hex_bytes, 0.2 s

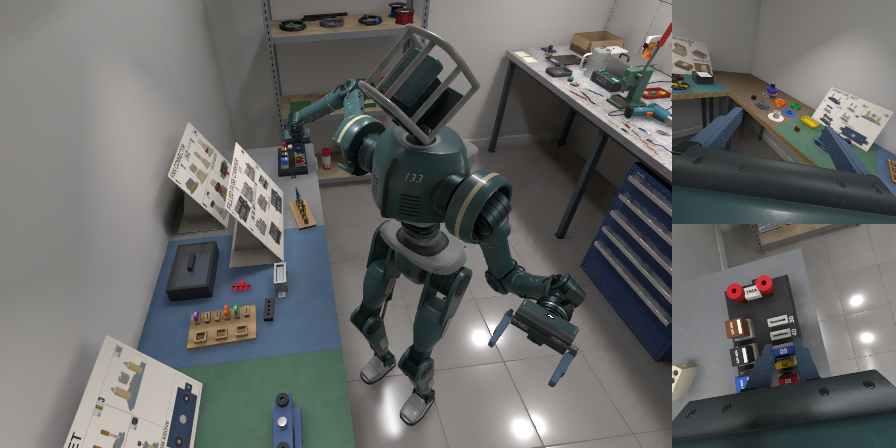R -207 933 1623, -5 89 46, 99 0 11, 28. L 334 719 420, -68 7 -73, -73 -5 68, 110. Base. Camera 1029, -3 65 76, 100 4 0

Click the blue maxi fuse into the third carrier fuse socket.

7FB7F780E7F77E97FCD41800800800800800800000800800800
